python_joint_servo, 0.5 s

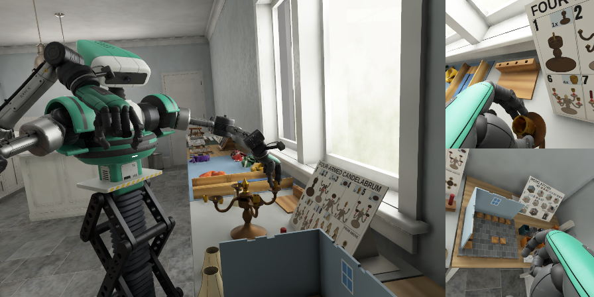R joints 47 70 -10 115 77 -95 20, 436 -335 463, -1 0 -100, 98 18 -1, 40, tips 15 9 117, 15 85 118, 6 43 74, -10 40 66, -22 39 59. L joints 68 50 -77 94 44 -107 123, 500 329 199, 1 0 -100, -10 -99 0, 28, tips 15 -25 124, 24 -67 126, 7 -69 125, -10 -40 66, -22 -39 59. Torso joints 360. Base. Camera 957 -727 538, -54 83 -16, 84 54 -8
right.servo_j([0.821, 1.217, -0.177, 2.010, 1.347, -1.661, 0.345])
right.gripper.move(0.040)
right.move_thumb(0.015, 0.009, 0.117)
right.move_index(0.015, 0.085, 0.118)
right.move_middle(0.006, 0.043, 0.074)
right.move_ring(-0.010, 0.040, 0.066)
right.move_little(-0.022, 0.039, 0.059)
left.servo_j([1.180, 0.873, -1.335, 1.638, 0.764, -1.871, 2.151])
left.gripper.move(0.028)
left.move_thumb(0.015, -0.025, 0.124)
left.move_index(0.024, -0.067, 0.126)
left.move_middle(0.007, -0.069, 0.125)
left.move_ring(-0.010, -0.040, 0.066)
left.move_little(-0.022, -0.039, 0.059)
torso.move(0.360)
base.move(0.000, 0.000, 0.000)

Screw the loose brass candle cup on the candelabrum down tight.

right.servo_j([0.815, 1.218, -0.174, 2.011, 1.348, -1.658, 0.345])
right.gripper.move(0.041)
right.move_index(0.015, 0.084, 0.118)
right.move_middle(0.006, 0.044, 0.073)
right.move_little(-0.021, 0.039, 0.059)
left.servo_j([1.191, 0.853, -1.345, 1.605, 0.786, -1.893, 2.189])
left.gripper.move(0.008)
left.move_thumb(0.016, -0.034, 0.123)
left.move_index(0.023, -0.060, 0.124)
left.move_middle(0.006, -0.062, 0.124)
left.move_ring(-0.010, -0.040, 0.064)
left.move_little(-0.021, -0.039, 0.057)
